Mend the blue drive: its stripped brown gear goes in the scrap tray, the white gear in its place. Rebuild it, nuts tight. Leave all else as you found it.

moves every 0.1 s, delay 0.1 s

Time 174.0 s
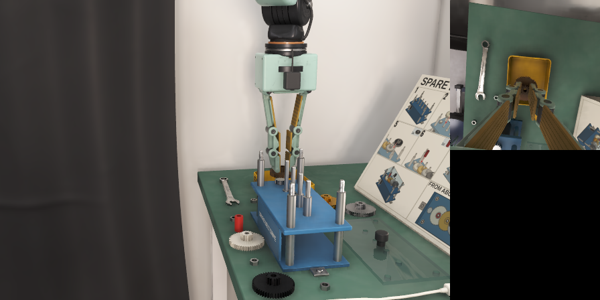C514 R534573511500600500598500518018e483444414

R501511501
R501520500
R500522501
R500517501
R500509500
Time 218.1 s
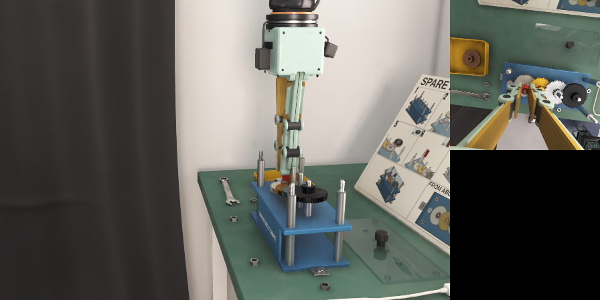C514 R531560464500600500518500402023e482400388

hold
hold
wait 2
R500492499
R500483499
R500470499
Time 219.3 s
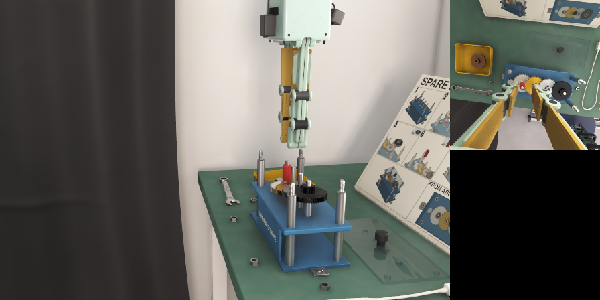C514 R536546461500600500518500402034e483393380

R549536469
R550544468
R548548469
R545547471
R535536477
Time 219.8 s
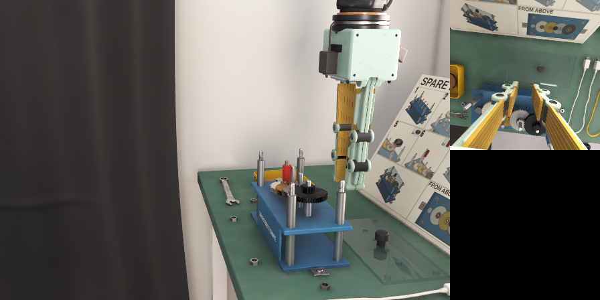C514 R561565445498600500518500402034e503407378

R524525484
R512512492
hold
hold
hold
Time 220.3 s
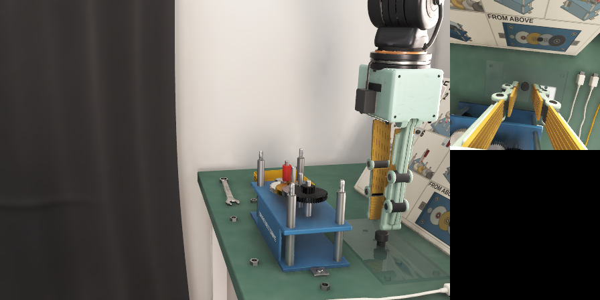C514 R569574440499600500518501402034e508411377

R500509500
R500518500
R500521501
R500517501
R500510500
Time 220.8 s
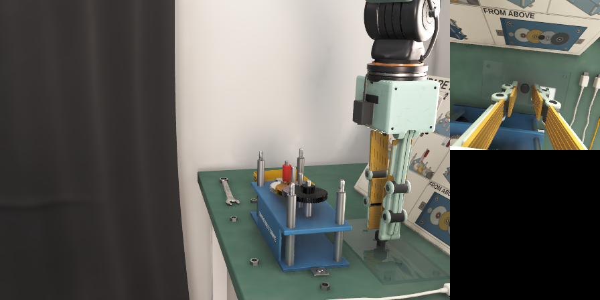C514 R569581440500600500518500402034e510415379

R500506500
hold
R500501500
R500501500500500500466
hold
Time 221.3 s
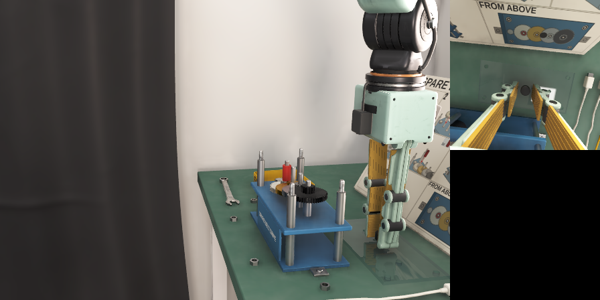C514 R569583440500600500518500402034e510416379

hold
hold
hold
hold
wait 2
R500491500
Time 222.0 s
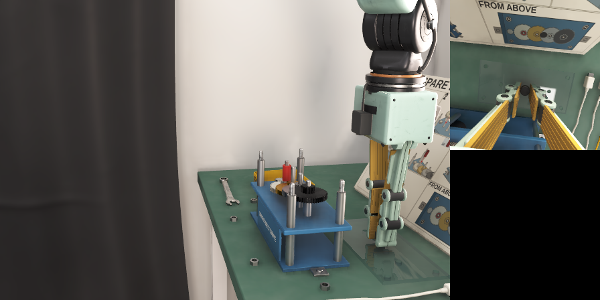C514 R569583440500600500518500402020e510416379

R500482500
R500467500
R500457500
R500451499
R500450500
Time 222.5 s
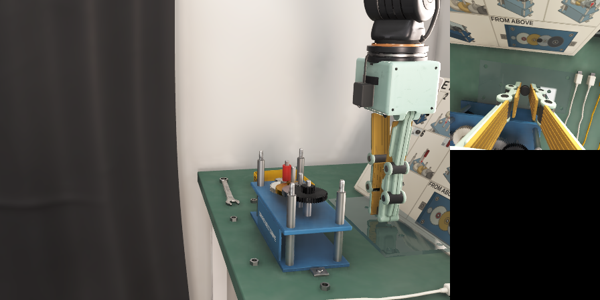C514 R569566440501600501518501402020e506406374

R497452501
R490452503
R477455506
R464461510
R452474513
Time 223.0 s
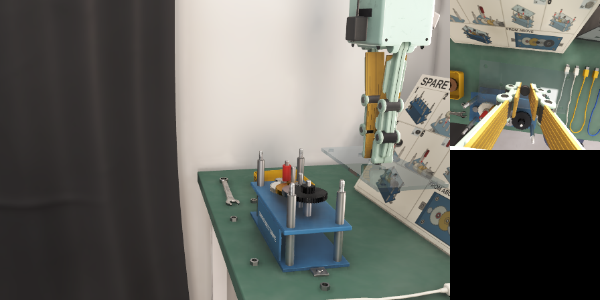C514 R561543442501600501518501402020e495391369

R445487515
R446502516
R451510514
R465515510
R478517505
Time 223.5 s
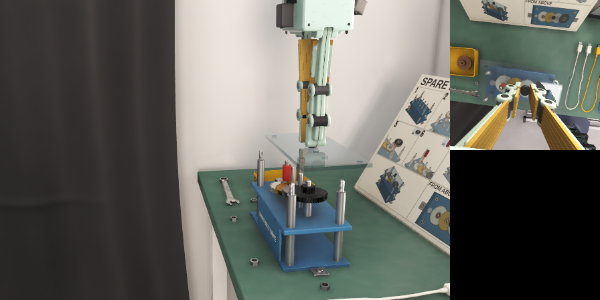C514 R536544448502600500518499402020e481385374

R491512503
hold
R500499500
hold
hold
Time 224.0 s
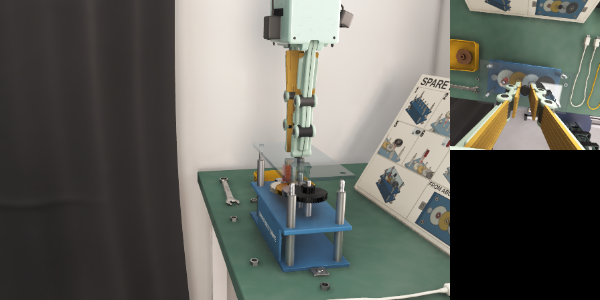C514 R533547449500600500518500402020e481386375

R500502500
R500504500
R500505500
R500505500
R500505500
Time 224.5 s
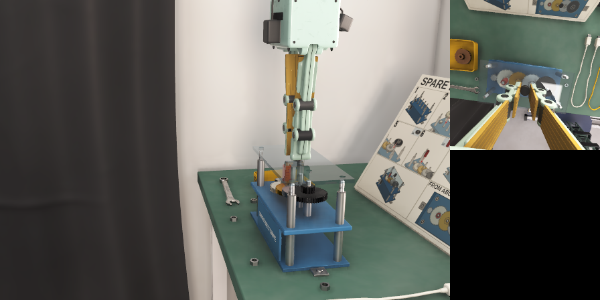C514 R533549449500600500518500402020e481387376

R500506500
R500505500
R500505500
R500505500
R500505500
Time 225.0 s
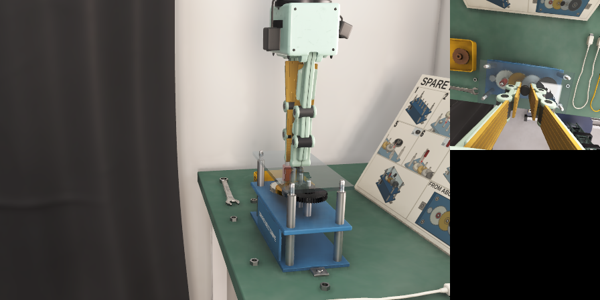C514 R533552449500600500518500402020e482389377

R500503500
R500502500500500500513
hold
hold
hold
